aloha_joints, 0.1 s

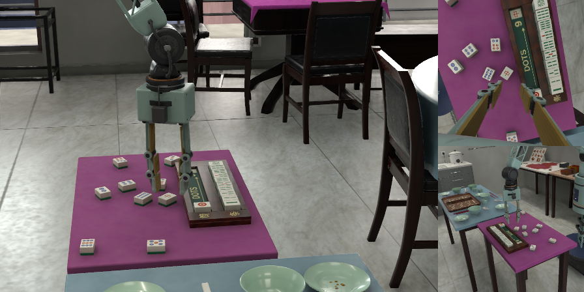R joints -31 52 96 -1 31 -63, 747 422 74, 2 0 -100, 100 7 2, 55. Torso joints 161. Base. Camera 1344 -1052 736, -29 90 -34, 95 30 0
[-0.534, 0.914, 1.677, -0.010, 0.535, -1.095, 0.31, 0.161, 0.000, 0.000, 0.000]

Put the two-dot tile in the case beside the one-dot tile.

[-0.572, 0.884, 1.769, -0.004, 0.489, -0.865, 0.31, 0.161, 0.000, 0.000, 0.000]
